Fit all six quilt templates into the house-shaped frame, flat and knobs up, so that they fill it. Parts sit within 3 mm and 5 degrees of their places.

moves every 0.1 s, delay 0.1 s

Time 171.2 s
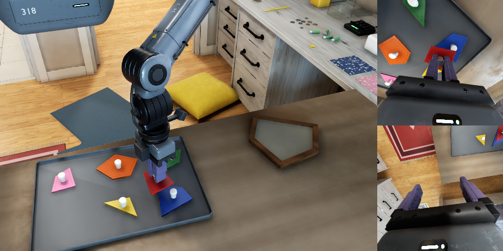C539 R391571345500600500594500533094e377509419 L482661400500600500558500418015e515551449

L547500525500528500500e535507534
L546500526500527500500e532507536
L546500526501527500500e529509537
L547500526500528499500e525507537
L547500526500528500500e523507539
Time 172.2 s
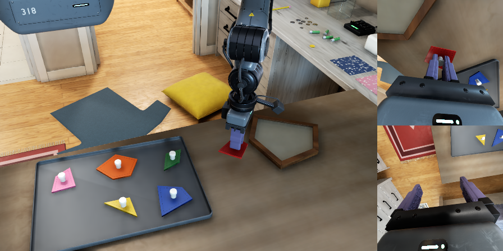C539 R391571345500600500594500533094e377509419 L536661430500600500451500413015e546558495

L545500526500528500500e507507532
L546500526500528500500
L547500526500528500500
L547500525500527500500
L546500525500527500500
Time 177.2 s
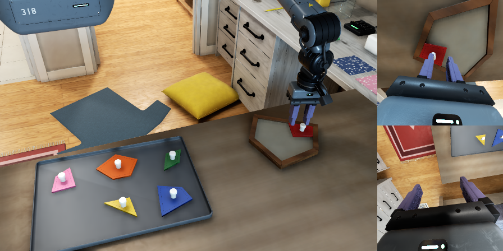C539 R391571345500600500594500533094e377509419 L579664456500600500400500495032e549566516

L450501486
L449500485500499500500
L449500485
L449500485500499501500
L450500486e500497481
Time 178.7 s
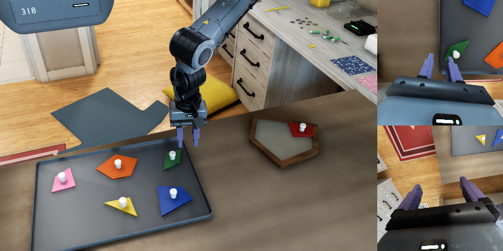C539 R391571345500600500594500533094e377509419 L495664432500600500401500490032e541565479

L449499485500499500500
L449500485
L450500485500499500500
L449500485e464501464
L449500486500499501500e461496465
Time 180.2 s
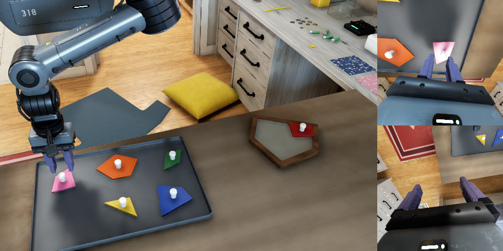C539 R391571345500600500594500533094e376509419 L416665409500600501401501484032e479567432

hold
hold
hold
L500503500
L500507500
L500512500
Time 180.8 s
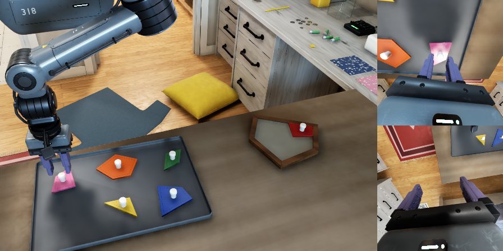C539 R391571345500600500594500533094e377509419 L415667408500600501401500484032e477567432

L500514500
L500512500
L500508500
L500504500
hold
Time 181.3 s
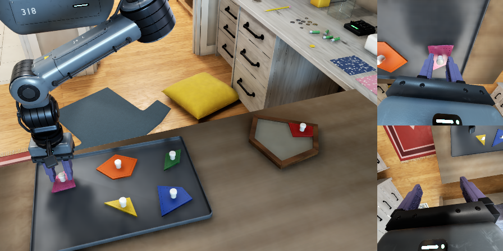C539 R391571345500600500594500533094e377509419 L415673408500600501401500485032e476571432

hold
L501500500499500500468
hold
L500500500
hold
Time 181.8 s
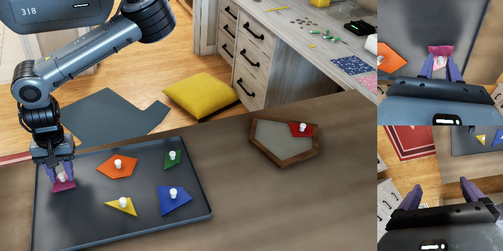C539 R391571345500600500594500533094e377509419 L415673408500600500401500485031e477571432

hold
hold
hold
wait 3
L500494500
L501486500500499500500
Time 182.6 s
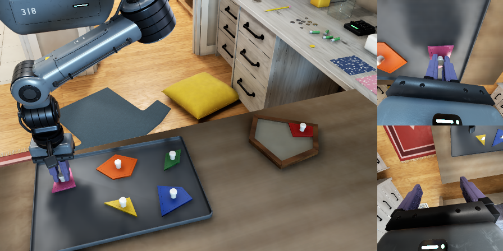C539 R391571345500600500594500533094e377509419 L415673408500600500401500485015e477571432

L503478500500498500500
L508473501501496500500e510478501
L520477504501491500500e519475504
L532487506500485500500e531486508
Re500501500 L542495509500480500500e541496512
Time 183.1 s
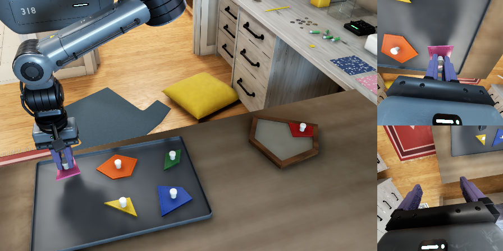C539 R391570345500600500594500533094e377509419 L422661409500600500404500474015e482562433

L549498511500477500500e545498516
L553500510500476500500e546499520
L552501511501476500500e547504524
L551500511501476500500e543503526
L552499511500475500500e542501530
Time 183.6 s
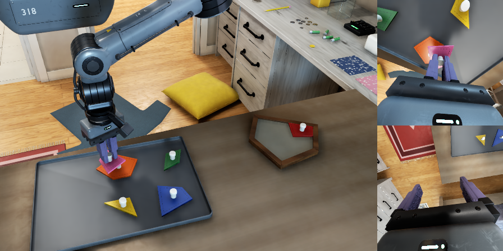C539 R391571345500600500594500533094e377509419 L449661415500600500425500434015e507562443

L553500510500475500500e539500532
L552501511500476500500e536501534
L552500510500476499500e532499534
L552501511501475500500e531500537
L552500511500475500500e527502538
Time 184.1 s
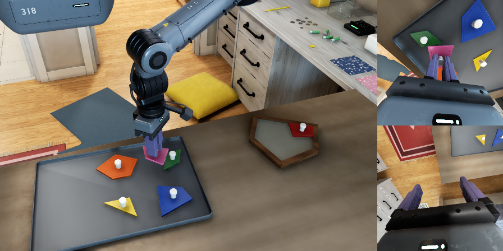C539 R391571345500600500594500533094e377509419 L479661421500600500464500407015e529562461

L552500511500476499500e525500538
L552500511500476500500
L552500510500475500500
L552501511501476500500
L552500511500476499500
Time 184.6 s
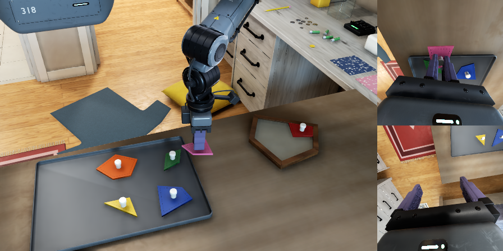C539 R391571345500600500594500533094e377508419 L508661427499600500511500401015e542563483

L552500511500475499500
L552500511500476500500e507499527
L552499510500476500500
L552499510500475499500
L552500511500475499500
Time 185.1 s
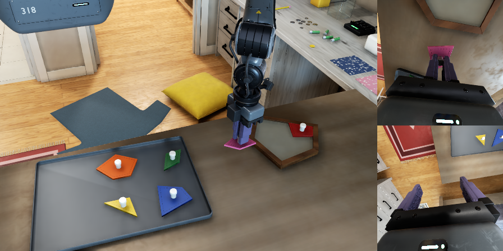C539 R391571345500600500594500533094e377508419 L537661433500600500556500417015e547563499

L552500511500476500500
L552500511500476500500
L551500511500475499500
L551500510500476499500e500500500
L549501510500477500500e499500494
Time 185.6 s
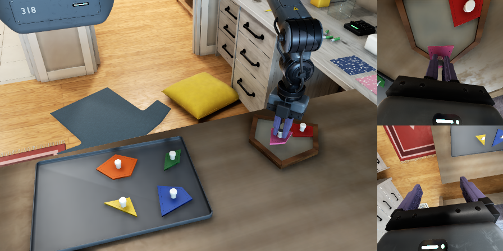C539 R391571345500600500594500533094e377508419 L566661439500600500588500453015e548565505

L542501508500480500500e499501491
L532503506500485499500
L518508504500492499500
L508512502500496499500
L503515501
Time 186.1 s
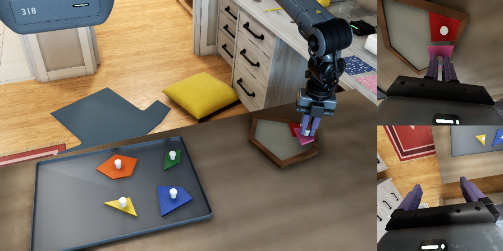C539 R391571345500600500594500533094e377509419 L584663443500600500598500479015e548566501

L501514500
L499511500
L499506499
L500503500
hold
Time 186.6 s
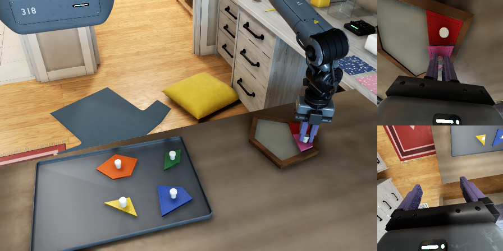C539 R391571345500600500594500533094e377509419 L584669443501600500598500480015e548569499

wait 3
L499500500
L499501500
L500502500
L500503499
L500503499
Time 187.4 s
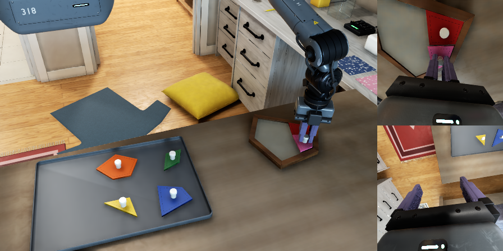C539 R391571345500600500594500533094e377509419 L584670443501600500598500480015e547569499

L500503500
L502503502
L504502502
hold
hold
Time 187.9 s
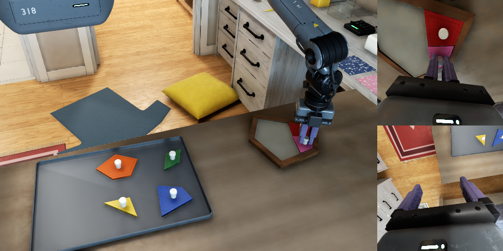C539 R391571345500600500594500533094e377509419 L585671443500600500598500480015e547570499

L501500500500500500500
hold
hold
L501501500500500500517
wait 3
L500500500
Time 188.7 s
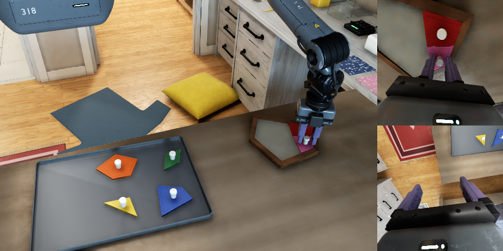C539 R391571345500600500594500533094e377509419 L585671443500600500598500480032e547570498

hold
L500499500
L500496500
L499491500
L499484500
L496480500
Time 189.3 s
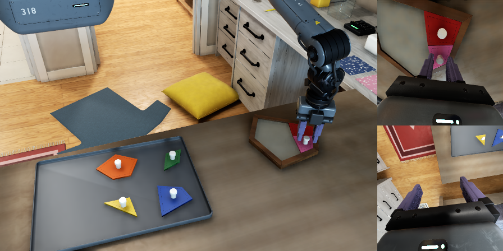C539 R391571345500600500594500533094e377509419 L585669443500600500598500480032e547569499

L487484498
L476491496
L464496494500499500500
L454499493500498500500
L450500492
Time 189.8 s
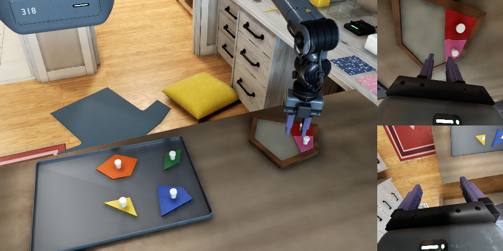C539 R391571345500600500594500533094e377509419 L572662441500600500598500481032e548567505

L449500492500498501500
L448500493
L448500493500499500500e500498494
L448500492500499500500
L448500492500498501500
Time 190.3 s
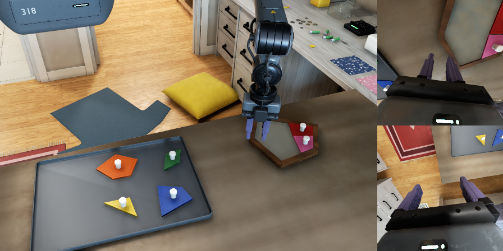C539 R391571345500600500594500533094e377509419 L543662437501600500599499484032e549567506

L448501492
L449500492500499500500
L448500492500498500500e494501473
L448500492e492500469
L448500492500499501500e490499467
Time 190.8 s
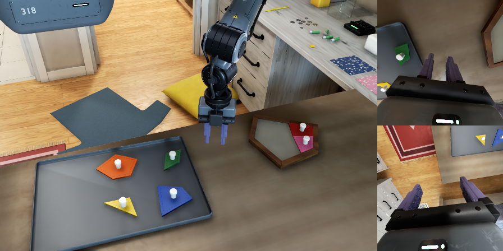C539 R391570345500600500594500533094e377509419 L514662433501600500599499487032e546568495

L449500493500498501500e488494465
L455501493e486495466
L463502494e487501472
L475506497e490503480
L486509498500499500500e494504489
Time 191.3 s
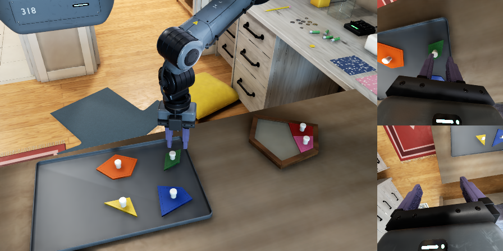C539 R391571345500600500594500533094e377509419 L489664429500600500599500489032e538567475

L495507499e497505495
L499505499
L500503500
hold
hold
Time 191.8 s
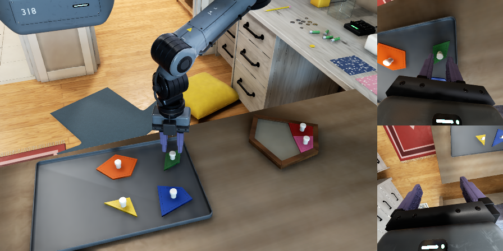C539 R391571345500600500594500533094e377509419 L487666429500600500600500490032e538569473

hold
L500503500
L500507501
L500512501
L500515500
L500513500
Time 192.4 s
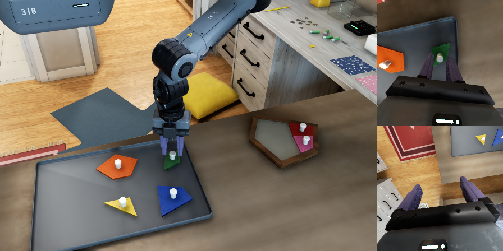C539 R391571345500600500594500533094e377509419 L487670429500600500600500490032e537570473

L500509500
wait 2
L500500500500500500468
hold
L500500500
hold
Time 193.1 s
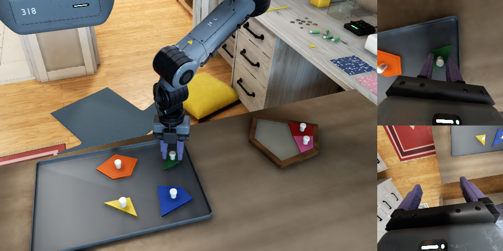C539 R391571345500600500594500533094e377509419 L487674429500600500600500490032e537573472

hold
hold
hold
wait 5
L500494500
L501487500
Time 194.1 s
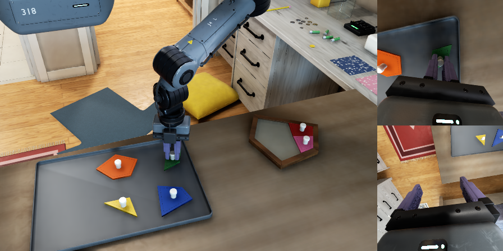C539 R391571345500600500594500533094e377509419 L487674429500600500600500490016e537573472

L502478500500502500500
L504472501500505500500
L511477503500511500500
L517487505501518500500e509488514
L523495507501524500500e510491518
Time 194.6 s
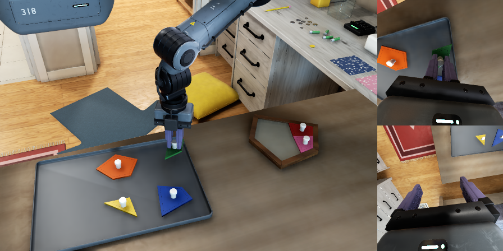C539 R391571345500600500594500533094e377509419 L490662430500600500598500481016e539567476

L527499508500529500500e510494522
L529500509500531500500
L529500509500531500500
L529500509500531500500
L529500509500531499500
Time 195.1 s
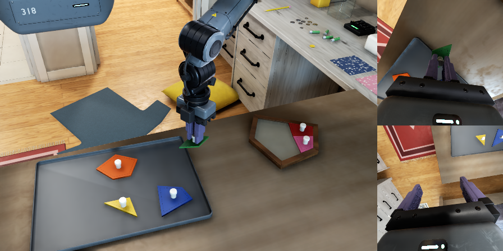C539 R391571345500600500594500533094e377509419 L504661434500600500574500433016e545564488

L529500509500531499500
L529500509500531500500
L529500509500531500500e504495520
L529500508500531500500
L529499508500531500500
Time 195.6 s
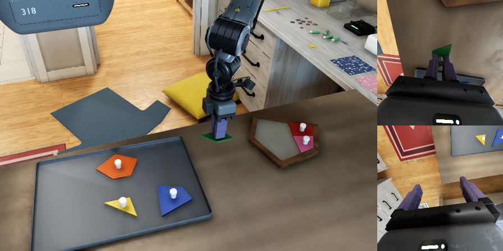C539 R391571345500600500594500533094e377509419 L521661439500600500523500403016e548563501

L529500509500531500500
L529500509500531499500
L529500509500531499500
L529500509500531500500
L528500509500531500500
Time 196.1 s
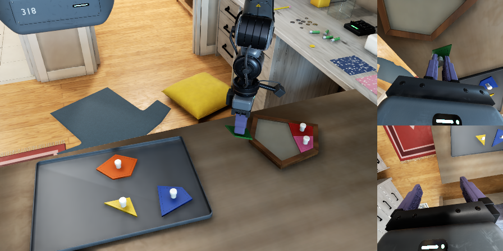C539 R391571345500600500594500533094e377509419 L537661444500600500464500407016e549563510

L528500509500531500500
L527500509500529500500e500498510
L523501507500524500500e500497506
L517504505500519499500
L510509503500511499500
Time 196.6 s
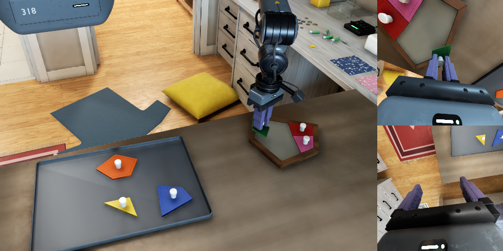C539 R391571345500600500594500533094e377509419 L553661449500600500419500442016e549563516

L504513501500505500500
L501514500
L500513500
L500510500
Re501500500 L500506499e500506500
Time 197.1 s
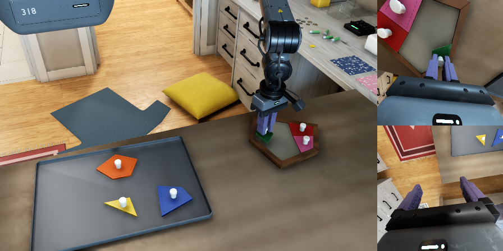C539 R391571345500600500594500533094e377509419 L555668450500600501414500448016e549564514

L500503500
hold
hold
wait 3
L500501499
L499502499
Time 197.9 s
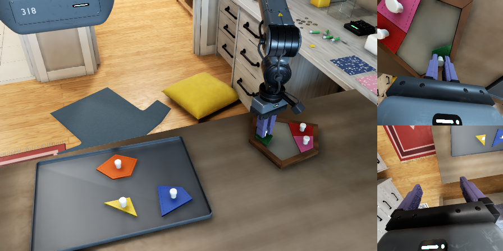C539 R391571345500600500594500533094e377509419 L555669450500600500414500448016e549566514

L499503500
L500503501
L500503500
L499503499
L498502499
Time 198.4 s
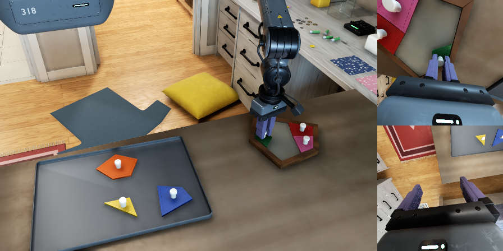C539 R391571345500600500594500533094e377509419 L554671450500600500414500448016e549566514

hold
L499500500
hold
hold
L499500500500500500516
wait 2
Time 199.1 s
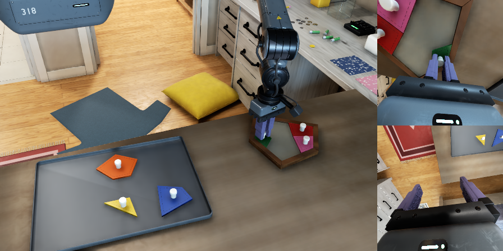C539 R391571345500600500594500533094e377509419 L554672449501600500414501448016e549566513

hold
hold
hold
L501498500
L501494500
L500488499
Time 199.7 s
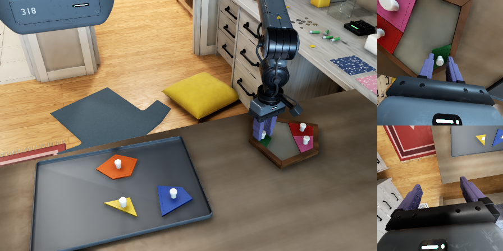C539 R391571345500600500594500533094e377509419 L554671449500600500414500448032e549566513

L498481499
L494481496
L487487489
L478493481
L469498474500499501500
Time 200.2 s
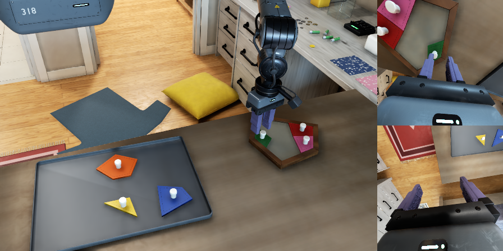C539 R391571345500600500594500533094e377509419 L550663446500600500414500448032e549565514

L463500469e496495465
L461500467500499500500
L461499466
L460500467500499500500
L460500467
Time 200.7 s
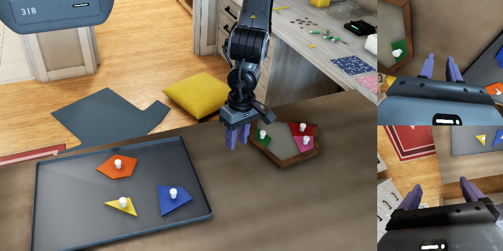C539 R391571345500600500594500533094e377509419 L529662428500600500415500447032e546563495

L460500467500499500500
L461500467e482498459
L461500467500499501500
L461500466
L461501467500499500500
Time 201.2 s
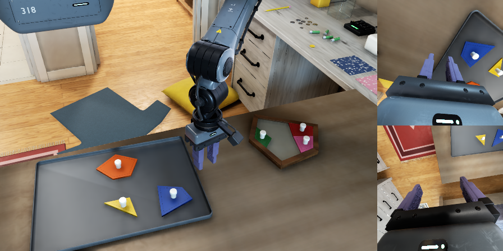C539 R391571345500600500594500533094e377509419 L504662408500600501416500445032e534564467

L463500470
L468501474499499500500
L477504481
L487508489
L494508494
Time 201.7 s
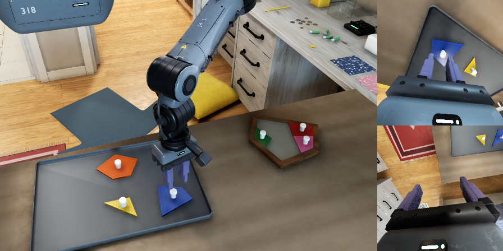C539 R391571345500600500594500533094e377509419 L490664396500600500417500444032e524566455

L499507498
L500504500
L500502500
hold
L500500500
hold
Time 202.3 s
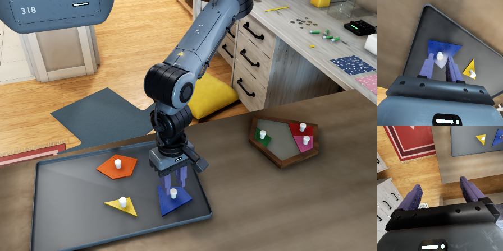C539 R391571345500600500594500533094e377509419 L489666395500600500417500444032e522568453

L500501500
L500504500
L500509501
L501514501
L501514500e497503497
L500511500e497503496
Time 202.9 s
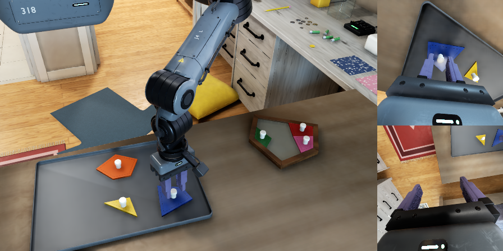C539 R391571345500600500594500533094e377509419 L489671395500600500417500444032e521570453

L500506500
hold
hold
L499500500500500500468
hold
L500500500
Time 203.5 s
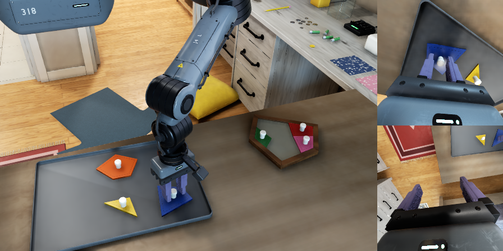C539 R391571345500600500594500533094e377509419 L489673395500600500417500444032e521571452

hold
hold
hold
hold
hold
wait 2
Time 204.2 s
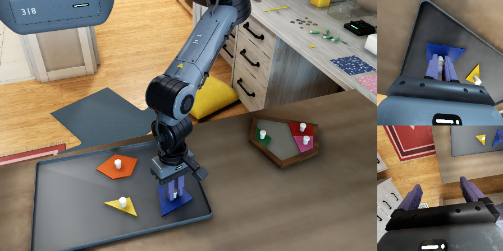C539 R391571345500600500594500533094e377509419 L489673395500600500417500444015e521571452

L500494500
L500486500
L502477502500498500500
L506472505501495500500
L513478512501489500500
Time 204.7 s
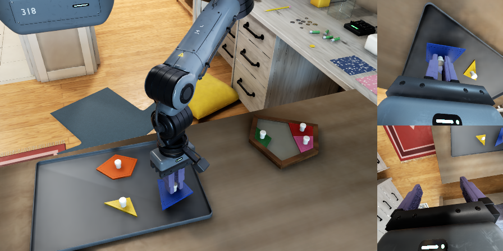C539 R391571345500600500594500533094e377509419 L489666396500600500419500442015e522568454

L520487518500482500500
L528495526500476500500e522493527
L533498530500471500500e525490532
L534499532500469500500e524497535
L534501533501469500500e524501537
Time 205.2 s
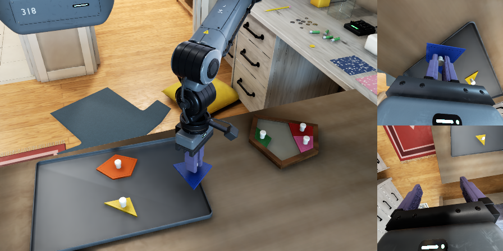C539 R391571345500600500594500533094e377509419 L504661408500600500451500413015e533563466

L535500532501470500500
L535500532500470500500
L534500533500469500500
L534500533500469500500
L534500532500470500500
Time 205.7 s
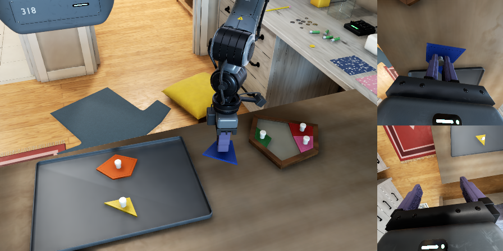C539 R391571345500600500594500533094e377509419 L523661427500600500509500400015e545564488

L535500532501470500500
L535500532501469500500
L534500532500469500500
L534500532500470499500
L535500532500470499500
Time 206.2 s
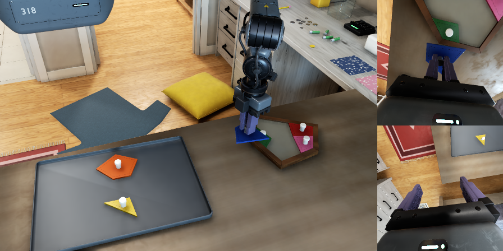C539 R391571345500600500594500533094e377509419 L542661445500600500563500423015e549566511

L535500532500470500500
L533501531500471500500
L527502525500476500500
L520504519500482500500
L512508511500489499500
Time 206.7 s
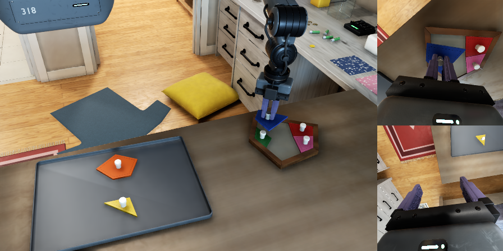C539 R391571345500600500594500533094e377509419 L559661461500600500594500465015e548567527

L505512505
L501514501500499500500
L500513500
L500510499
L500507500
